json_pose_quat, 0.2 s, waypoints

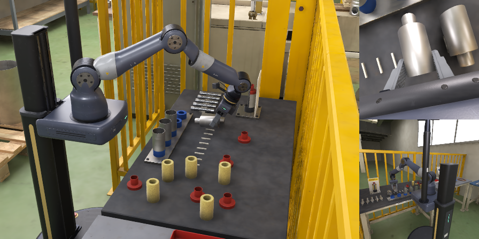R 531 232 58, -48 2 -88, 4 100 0, 48. Base. Camera 813 -1412 908, -23 86 -45, 97 26 0
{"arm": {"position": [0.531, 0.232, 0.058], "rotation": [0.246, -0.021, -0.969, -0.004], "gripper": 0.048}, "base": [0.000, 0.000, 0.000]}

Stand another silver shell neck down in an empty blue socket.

{"arm": {"position": [0.513, 0.233, 0.076], "rotation": [0.171, -0.045, -0.984, -0.008], "gripper": 0.038}, "base": [0.000, 0.000, -0.001]}
